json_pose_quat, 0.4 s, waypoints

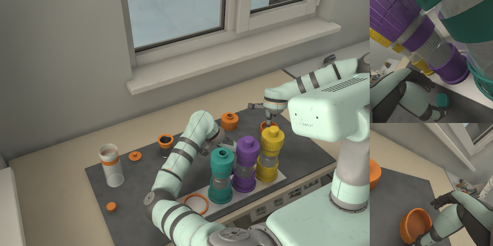R 559 -269 63, 0 0 -100, 65 -76 0, 81, tips 12 -8 104, 18 86 105, 3 87 106. L 462 -25 49, 0 0 -100, 42 91 0, 43, tips 13 -11 104, 17 -67 106, 4 -68 105. Base. Camera -157 447 886, 68 -34 -65, -46 -89 -3
{"right": {"position": [0.559, -0.269, 0.063], "rotation": [0.000, -0.939, -0.344, 0.000], "gripper": 0.081, "thumb": [0.012, -0.008, 0.104], "index": [0.018, 0.086, 0.105], "middle": [0.003, 0.087, 0.106]}, "left": {"position": [0.462, -0.025, 0.049], "rotation": [0.002, 0.217, 0.976, 0.002], "gripper": 0.043, "thumb": [0.013, -0.011, 0.104], "index": [0.017, -0.067, 0.106], "middle": [0.004, -0.068, 0.105]}, "base": [0.000, 0.000, 0.000]}

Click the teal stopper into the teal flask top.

{"right": {"index": [0.018, 0.086, 0.106]}, "left": {"position": [0.461, -0.025, 0.030], "gripper": 0.028, "thumb": [0.013, -0.019, 0.104], "index": [0.017, -0.058, 0.106], "middle": [0.004, -0.059, 0.105]}}
